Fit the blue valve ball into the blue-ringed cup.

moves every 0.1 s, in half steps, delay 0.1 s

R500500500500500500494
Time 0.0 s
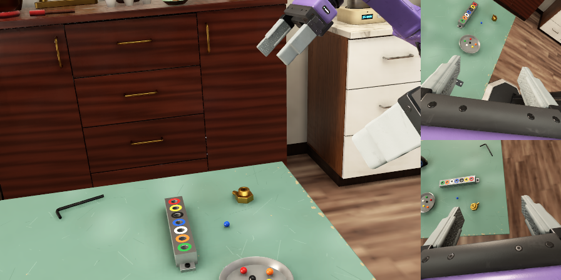C522 R525549472429567479474503596094e628559513 L538535336479563575588479543094e624514258

R492504486500500498500
R481512468501500494489
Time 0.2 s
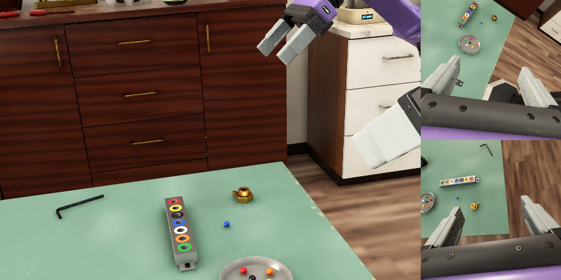C522 R525549471429567479474503596088e627558513 L538535336479563575588479543094e624514258

R468524442504502489500
R461534418507502485494
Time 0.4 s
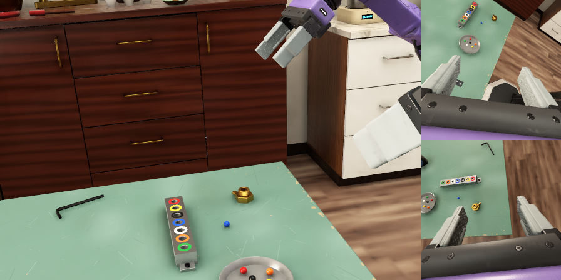C522 R522551467431570480474503597081e623554515 L538535336479563575588479543094e624514258

R458540401507502483500
R459546395505502483494
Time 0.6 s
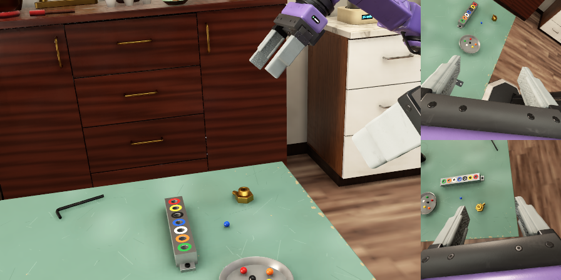C522 R518555458435574482475502597075e614545517 L538535336479563575588479543094e624514258

R460550394505502483500
R459554395505502483494
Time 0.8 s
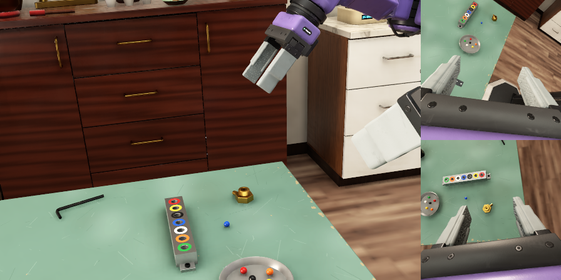C522 R514560448440578484476502597069e604532517 L538535336479563575588479543094e624514258

R459560399507500481500
R456566401505500481493
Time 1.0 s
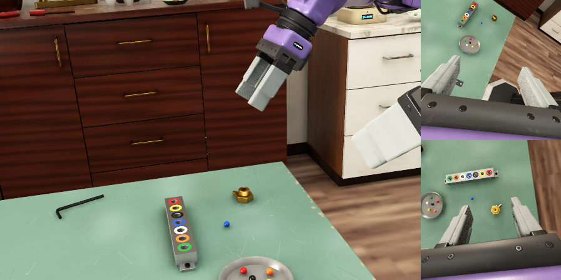C522 R510565439445582486476501597063e593518512 L538535336479563575588479543094e624514258

R458574405505500483500
R460582414505502483494
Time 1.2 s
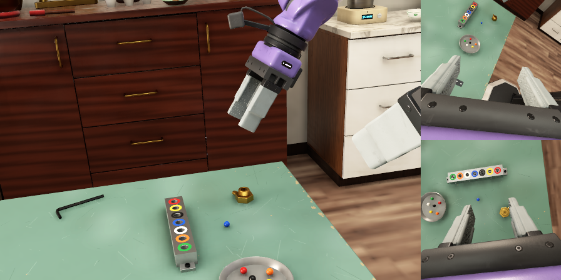C522 R505572430450586488477500597056e582510503 L538535336479563575588479543094e624514258

R466584429505500483500
R471582446503500484494
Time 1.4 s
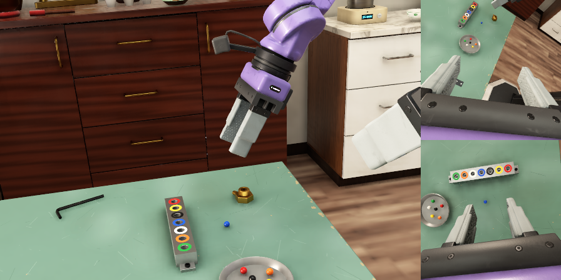C522 R502580423455589490477499597050e573507494 L538535336479563575588479543094e624514258

R478572466502500490500
R485556481501500494500
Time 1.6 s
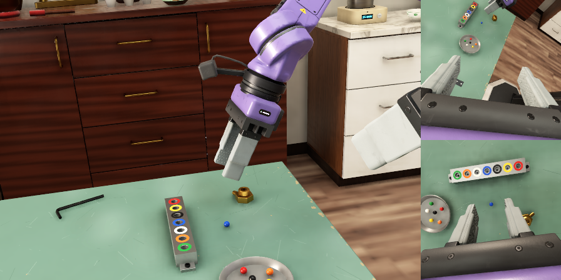C522 R499587419459591491478499597044e567508489 L538535336479563575588479543094e624514258

R491536492
hold
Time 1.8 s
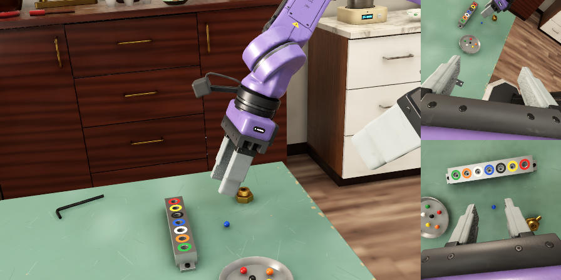C522 R498591418460591491477499597044e565509487 L538535336479563575588479543094e624514258

hold
R500500500
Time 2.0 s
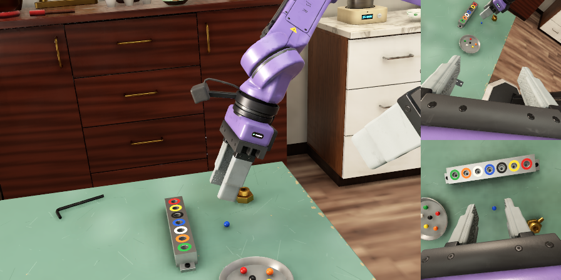C522 R498592418460591491477500597044e565510487 L538535336479563575588479543094e624514258

hold
R500500500500500500495
R500512500
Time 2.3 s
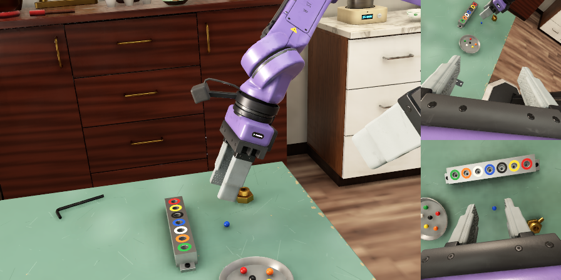C522 R498592418460591491477500597039e565510487 L538535336479563575588479543094e624514258

R502532502500502500494
R501548504
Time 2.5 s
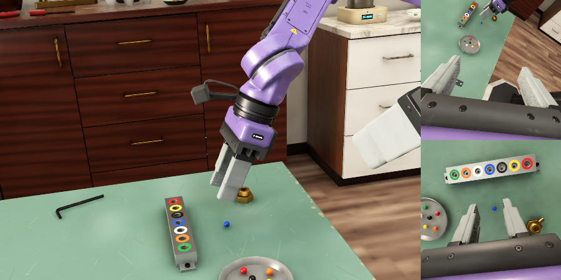C522 R498594418460591491478499597033e564510486 L538535336479563575588479543094e624514258

R498554502498500500494
R496550501
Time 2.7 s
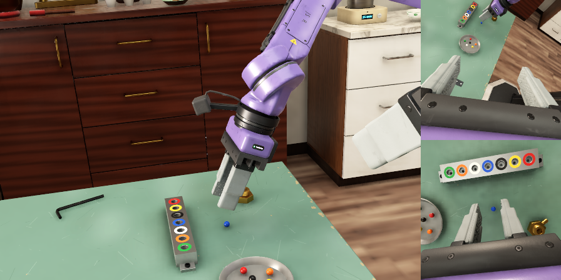C522 R498599419460591491478500598027e563513486 L538535336479563575588479543094e624514258

R494544499500500500495
R494534499
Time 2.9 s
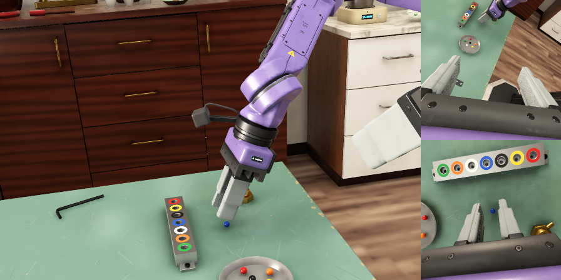C522 R498604419460591491478500598022e562515485 L538535336479563575588479543094e624514258

R496526497
R498516500
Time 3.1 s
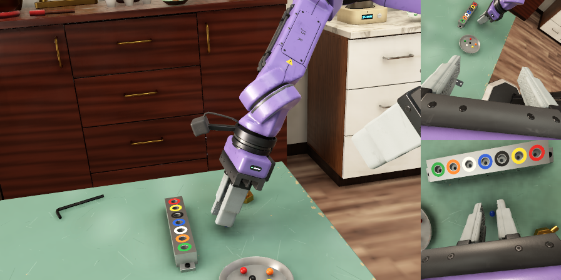C522 R497606418460591491478500598022e561516484 L538535336479563575588479543094e624514258

hold
hold
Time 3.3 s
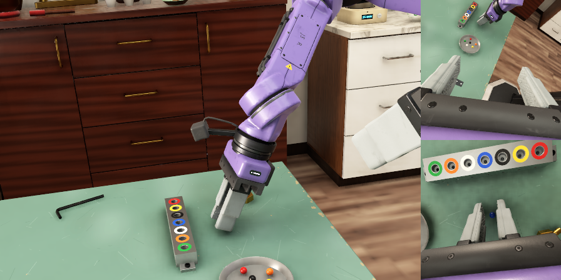C522 R497607418460591491478500598022e561516483 L538535336479563575588479543094e624514258

R502500500500500500478
hold
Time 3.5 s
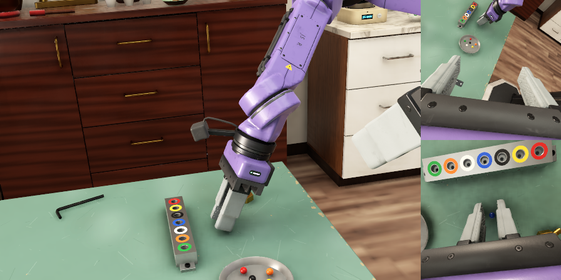C522 R497607418460591491478500598009e561516483 L538535336479563575588479543094e624514258

hold
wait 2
R498488500
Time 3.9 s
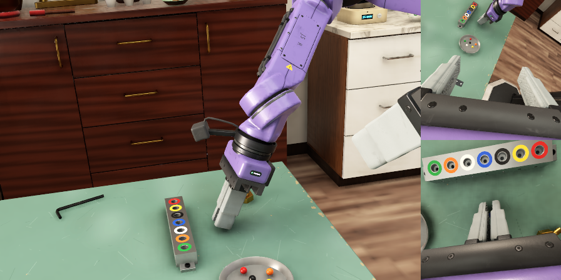C522 R497607418460591491478500598008e561516484 L538535336479563575588479543094e624514258

R498470500
R494452499
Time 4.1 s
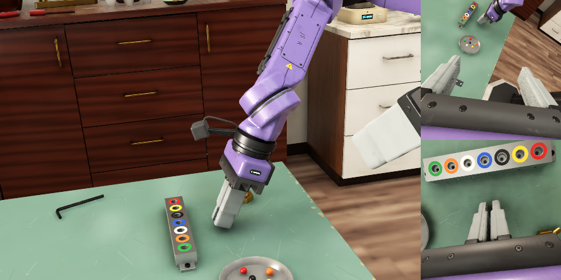C522 R497605418460591491478500598008e561515484 L538535336479563575588479543094e624514258

R490446498
R488458498
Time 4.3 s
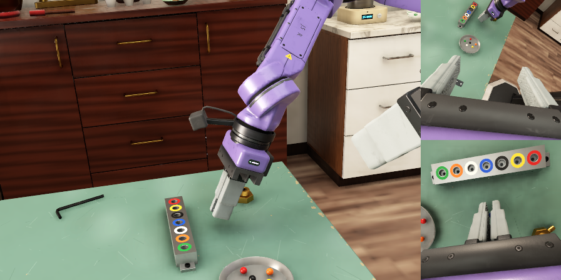C522 R496600418460591491478500598008e562513484 L538535336479563575588479543094e624514258

R492478499
hold
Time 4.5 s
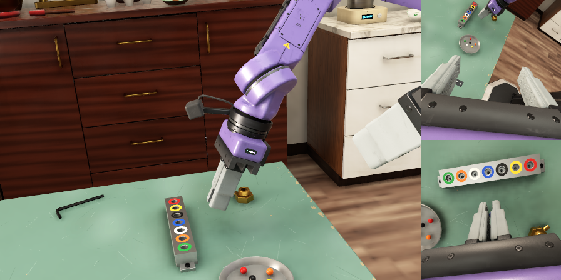C522 R495597418460591491478500598008e563512484 L538535336479563575588479543094e624514258

hold
hold
R480494497
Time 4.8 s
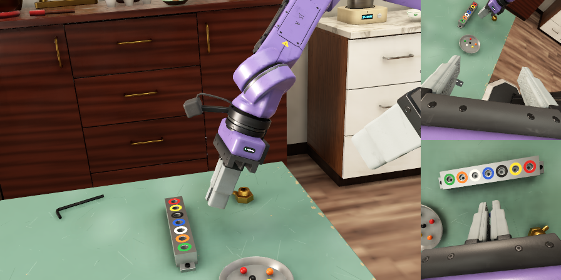C522 R495597418460591491478500598008e563512484 L538535336479563575588479543094e624514258

R461488493498500502500
R441488488
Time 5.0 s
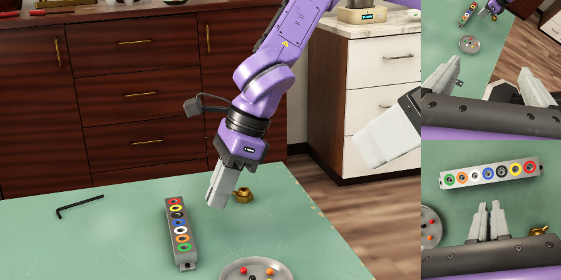C522 R493597418460591491478500598008e562512483 L538535336479563575588479543094e624514258

R433492486499500504500
R437504489499502504500
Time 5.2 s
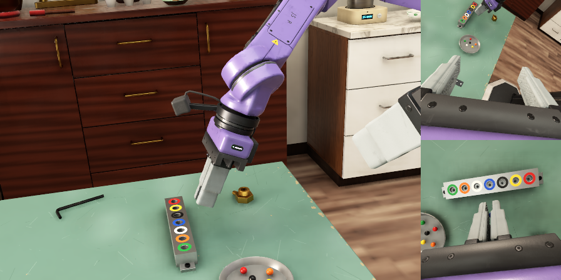C522 R487596417460591491478500598008e559513480 L538535336479563575588479543094e624514258

R447516491
R465526494499500504500
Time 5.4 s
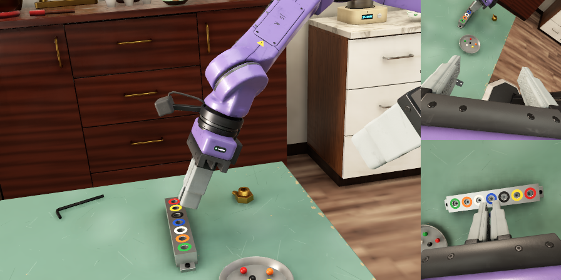C522 R482596416459591491479500598008e557515476 L538535336479563575588479543094e624514258

R480530497499500504500
R492526499
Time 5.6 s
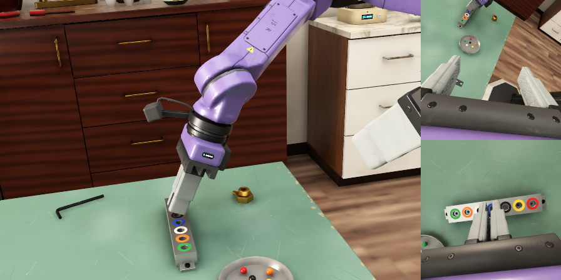C522 R478599415458590491479500598008e556517475 L538535336479563575588479543094e624514258

R498520500
hold
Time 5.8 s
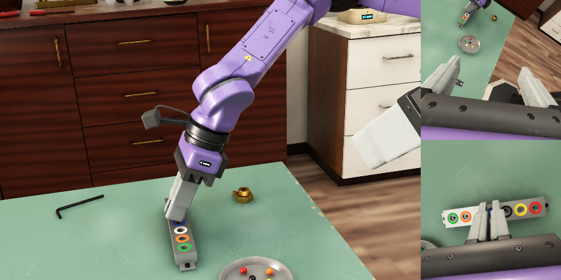C522 R478601415457590491479500598008e556518474 L538535336479563575588479543094e624514258

hold
R500500500
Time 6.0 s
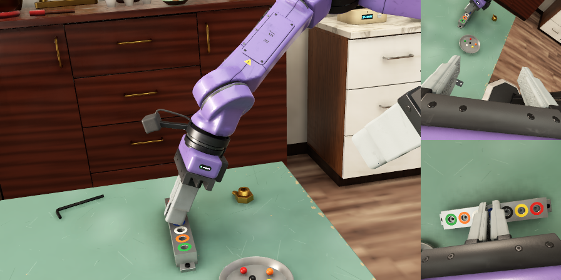C522 R478602415457590491479500598008e556518474 L538535336479563575588479543094e624514258

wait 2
R500500500500500500516
hold
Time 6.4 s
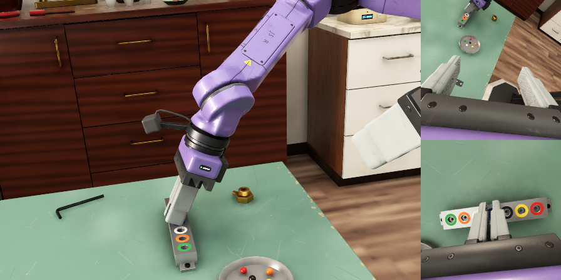C522 R478602415457590491479500598010e556518474 L538535336479563575588479543094e624514258

hold
hold
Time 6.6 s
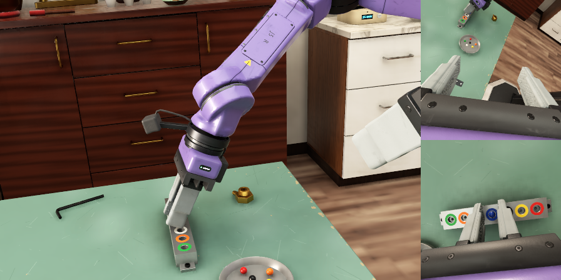C522 R478602415457590491479500598024e556518474 L538535336479563575588479543094e624514258

R500498500500500500517
R502484500
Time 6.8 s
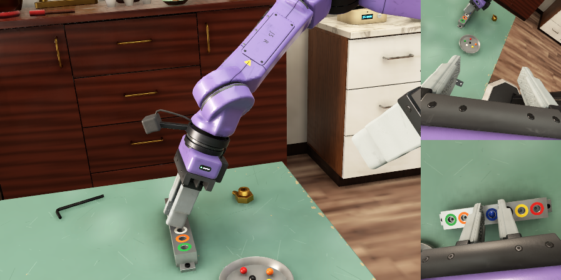C522 R478602415457590491479500598041e556518474 L538535336479563575588479543094e624514258

R502466500500500500518
R506446501
